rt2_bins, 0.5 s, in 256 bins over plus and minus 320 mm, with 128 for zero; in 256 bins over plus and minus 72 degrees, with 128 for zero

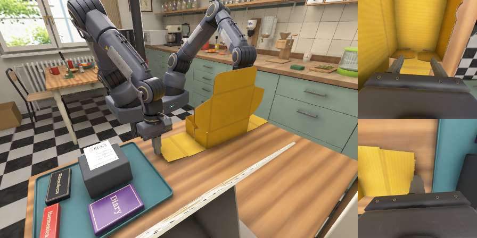R 505 -214 21, 5 -3 -100, 6 -100 3, 0. L 534 173 84, 0 1 -100, -100 9 0, 73. Base. Camera 947 -424 419, -72 50 -49, 58 81 -2

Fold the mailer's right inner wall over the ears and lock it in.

0 127 140 153 168 115 106 254 128 128 128 128 128 128 86 128 128 128
